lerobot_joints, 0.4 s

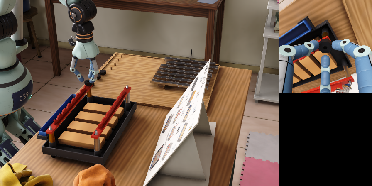R joints 9 9 118 2 43 -43, 382 -61 917, 1 0 -100, 84 54 0, 28, tips 0 -22 147, 19 11 147, -19 11 147. Torso joints 211. Base. Camera 1010 -1247 1585, -30 82 -48, 94 33 -1
{"j1.pos": 8.9, "j2.pos": 9.1, "j3.pos": 117.9, "j4.pos": 2.4, "j5.pos": 42.7, "j6.pos": -43.1, "grip.pos": 20, "thumb_x.pos": 0.0, "thumb_y.pos": -22.3, "thumb_z.pos": 146.8, "index_x.pos": 19.2, "index_y.pos": 11.3, "index_z.pos": 146.9, "middle_x.pos": -19.2, "middle_y.pos": 10.8, "middle_z.pos": 146.6, "t1.pos": 210.6, "forward.pos": 0.0, "left.pos": 0.0, "turn_left.pos": 0.0}

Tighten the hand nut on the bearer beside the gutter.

{"j1.pos": 8.9, "j2.pos": 9.3, "j3.pos": 117.7, "j4.pos": 2.3, "j5.pos": 42.8, "j6.pos": -94.8, "grip.pos": 20, "thumb_x.pos": 0.0, "thumb_y.pos": -22.8, "thumb_z.pos": 146.5, "index_x.pos": 19.2, "index_y.pos": 11.5, "index_z.pos": 146.8, "middle_x.pos": -19.4, "middle_y.pos": 11.5, "middle_z.pos": 146.8, "t1.pos": 210.6, "forward.pos": 0.0, "left.pos": 0.0, "turn_left.pos": 0.0}
